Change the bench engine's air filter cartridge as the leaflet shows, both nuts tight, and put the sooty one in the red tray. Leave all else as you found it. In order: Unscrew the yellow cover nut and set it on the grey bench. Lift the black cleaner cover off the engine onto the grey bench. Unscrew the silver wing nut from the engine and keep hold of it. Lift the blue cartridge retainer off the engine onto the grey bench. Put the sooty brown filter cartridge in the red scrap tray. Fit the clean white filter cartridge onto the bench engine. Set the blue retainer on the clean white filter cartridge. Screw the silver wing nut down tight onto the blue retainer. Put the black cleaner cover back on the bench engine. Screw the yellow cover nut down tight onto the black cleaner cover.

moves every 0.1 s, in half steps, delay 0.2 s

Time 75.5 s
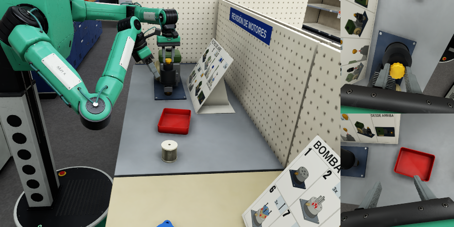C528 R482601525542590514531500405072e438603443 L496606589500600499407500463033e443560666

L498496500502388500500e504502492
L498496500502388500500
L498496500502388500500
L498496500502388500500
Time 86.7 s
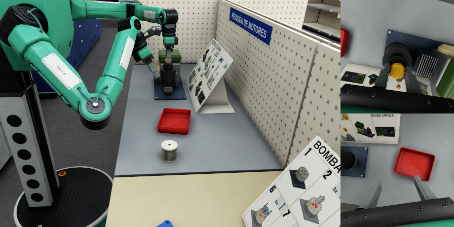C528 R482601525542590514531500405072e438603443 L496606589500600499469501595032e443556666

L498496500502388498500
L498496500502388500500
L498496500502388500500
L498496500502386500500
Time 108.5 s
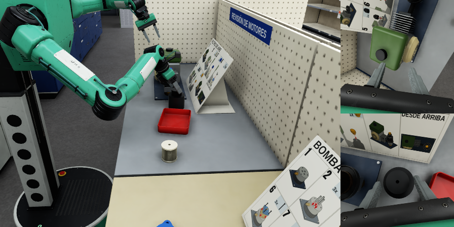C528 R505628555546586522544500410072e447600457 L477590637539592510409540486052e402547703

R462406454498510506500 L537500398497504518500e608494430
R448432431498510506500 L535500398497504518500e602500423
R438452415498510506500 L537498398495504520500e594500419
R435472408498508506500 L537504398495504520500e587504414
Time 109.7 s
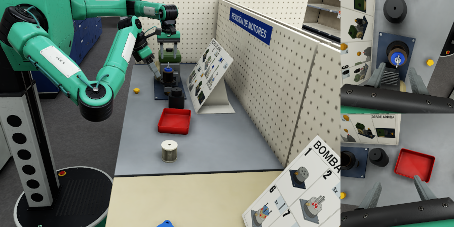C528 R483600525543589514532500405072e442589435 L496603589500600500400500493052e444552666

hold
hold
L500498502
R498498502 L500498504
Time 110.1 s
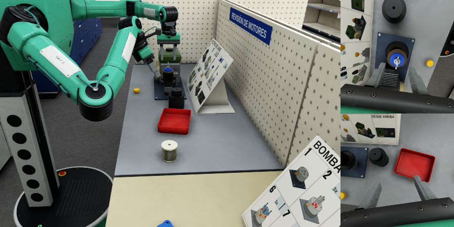C528 R483601525542589514532500405072e442589435 L496603589500600500400500493052e444552666

hold
R498498502
hold
hold
L496514500
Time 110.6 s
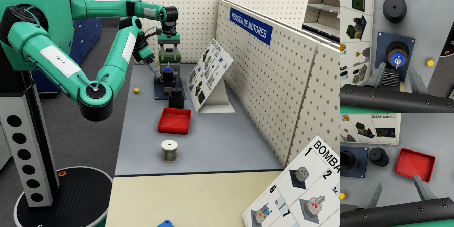C528 R483601526542589514532500405072e442589436 L497603589500600500400500493052e444552666

L496528498
L496538498
L498538500
L496536500
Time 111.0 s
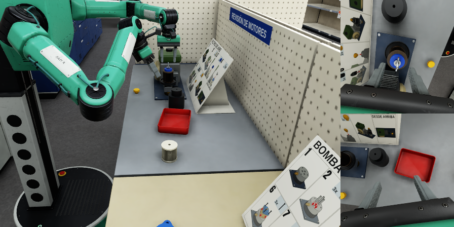C528 R483601526542589514532500405072e442589436 L496607589500600500400500493052e444553666

L496526500
L496514500
L498504500
hold
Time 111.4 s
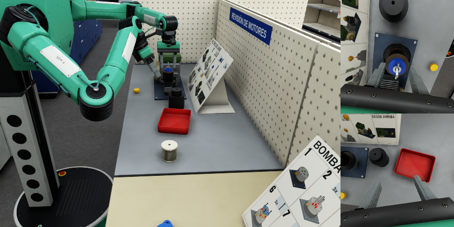C528 R483601526542589514532500405072e442589436 L496614589500600500400500493052e443557666

L498498500500500500460
L498498500500500500460
L498498500500500500460
L498498500500500500473
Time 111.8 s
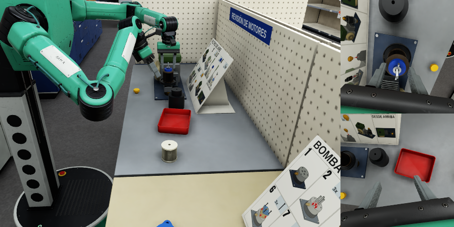C528 R483601526542589514532500405072e442589436 L496614589500600500400500493027e443557666

hold
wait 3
L498498500500464500500
L498498500500428498500
L498498500500412498500
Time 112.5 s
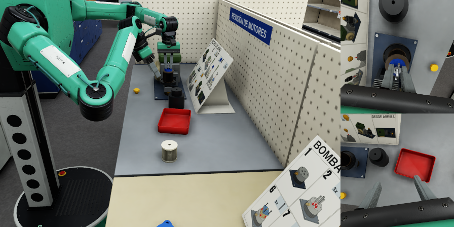C528 R483601526542589514532500405072e442589436 L496614589500600500400500493016e443557666

L498498502500416500536
L498498502500446500500
hold
L498498500500496500500
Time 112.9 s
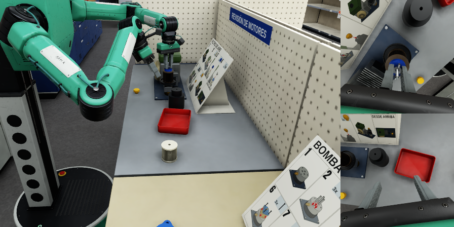C528 R483601526542589514532500405072e442589435 L496614589500600500422499437016e443559666

hold
hold
hold
hold
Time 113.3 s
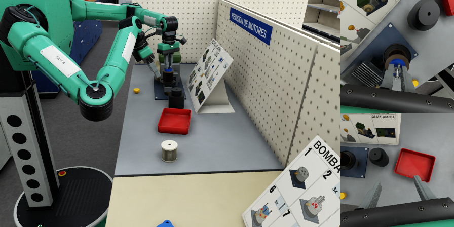C528 R483601526542589514532500405072e442589436 L496614589500600500425499434024e443559666

L496498500
hold
hold
hold
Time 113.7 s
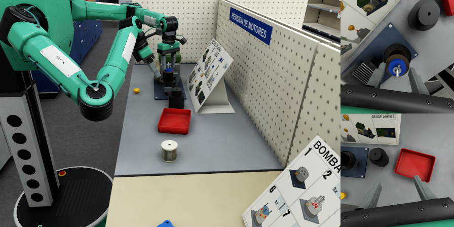C528 R483601526542589514532500405072e442589436 L496614589500600500425499434052e443559666

L508494504
L518490507
L524490499
L527496489
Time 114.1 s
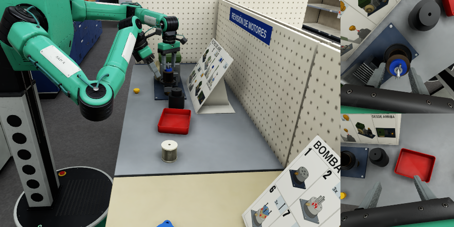C528 R483601526542589514532500405072e442589436 L498614590500600500424499434052e444559665

L530498494
L534498508
L531496524
L522496535
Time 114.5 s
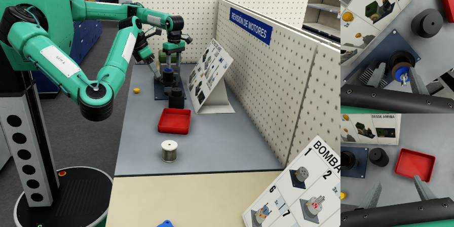C528 R483601526542589514532500405072e442589436 L505613589499600500424499435052e446558661

L502498540
L484498539
L472498535
L466498528
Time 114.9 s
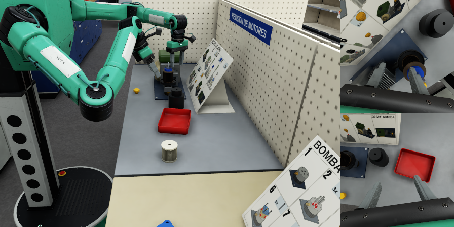C528 R483601526542589514532500405072e442589435 L507613595500600499425499434052e445558664

L461498512
L458498494
L465498476
L474498465
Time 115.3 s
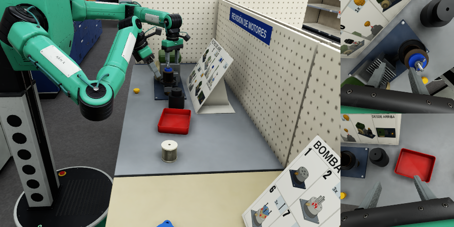C528 R483601526542589514532500405072e442589435 L499613599500600500425500434052e440558671

L492498460
L510498462
L524498467500500500500
L530498472
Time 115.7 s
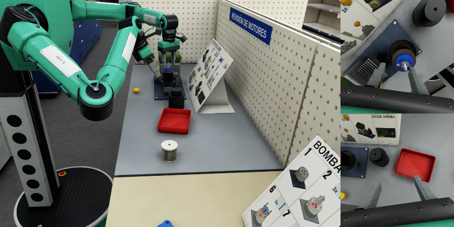C528 R483601526542589514532500405072e442589436 L498613592500600500425500434052e442559667

L535498488
L536498506
L531496524
L520496535
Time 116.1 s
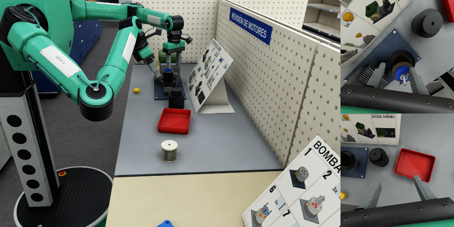C528 R483601526542589514532500405072e442589436 L504613589499600500424499434052e445558662

L502498540
L484498537
L472498535
L466498530
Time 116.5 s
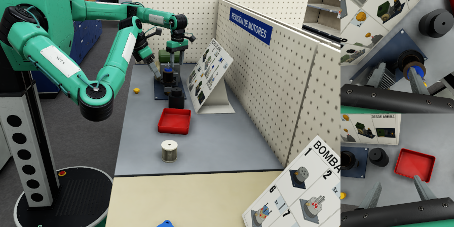C528 R483601526542589514532500405072e442589435 L506613596500600500425500434052e444558665

L461498512e485496523
L460498492
L465498476
L474498465
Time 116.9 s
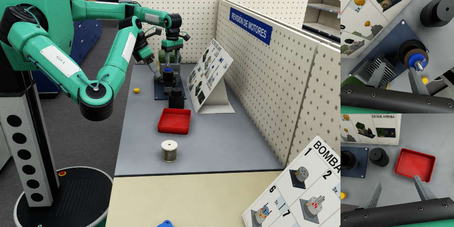C528 R483601526542590514532500405072e442589436 L499613599500600500425500434051e440557671

L492498462
L510498462
L524498467
L530498470
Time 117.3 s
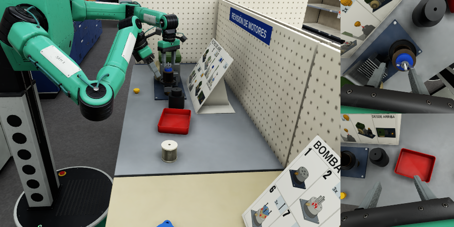C528 R483601526542589514532500405072e442589436 L498613592500600500425500434052e442558667

L535498486
L536498506
L531496526
L520496537
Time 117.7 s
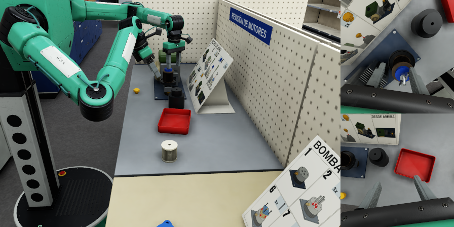C528 R483601526542589514532500405072e442589436 L504613588499600500424499435052e446558662

L502498540
L484498537
L472498533
L466498528
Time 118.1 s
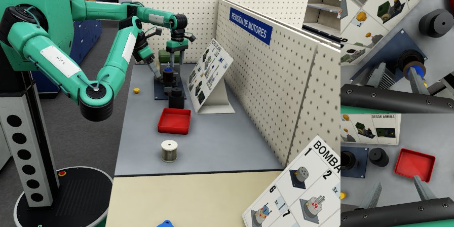C528 R483601526542589514532500405072e442589435 L506613596500600500425499434052e444557665

L461498514
L460498494
L465498476
L474498465
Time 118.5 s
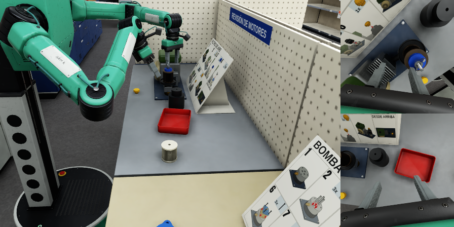C528 R483601526542589514532500405072e442589435 L500613600500600500425500434052e440558670

L492498462
L510498462
L522498465
L528498469
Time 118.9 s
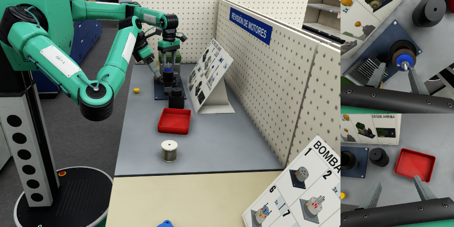C528 R483601526542589514532500405072e442589436 L497613593500600500425500434052e441558669

L535498488
L536498508
L531496526
L520496535
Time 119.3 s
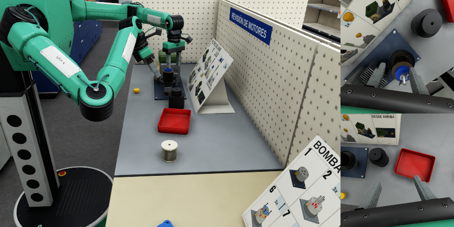C528 R483601526542589514532500405072e442589436 L505613589499600500424499435052e446558661

L504498540
L484498537
L472498533
L466498528
